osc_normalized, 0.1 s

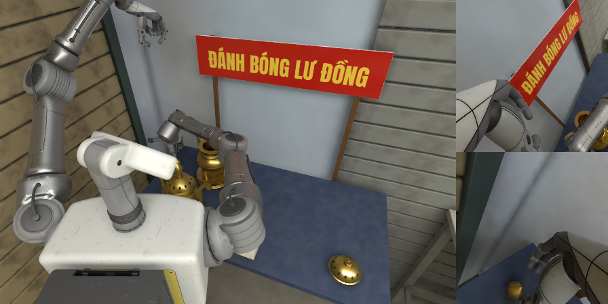R 761 83 88, 0 0 -100, 100 1 0, 45, tips 14 20 134, 25 81 136, 7 81 136, -11 43 71. L 688 60 646, 0 0 -100, -62 79 0, 15, tips 16 -28 122, 18 -73 123, 7 -47 80, -11 -43 71. Base. Camera -305 -232 944, 78 4 -62, 2 -100 -3

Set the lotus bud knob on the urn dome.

[0.000, 0.001, -0.029, 0.006, -0.002, -0.006, 0.12, 0.000, 0.000, 0.000, 0.000, 0.000, 0.000, 0.000, 0.000, 0.000, 0.000, 0.000, 0.000, 0.000, 0.000, 0.000, 0.000, 0.000, 0.000, 0.71, 0.000, 0.000, 0.000, 0.000, 0.000, 0.000, 0.000, 0.000, 0.000, 0.000, 0.000, 0.000, 0.000, 0.000, 0.000]
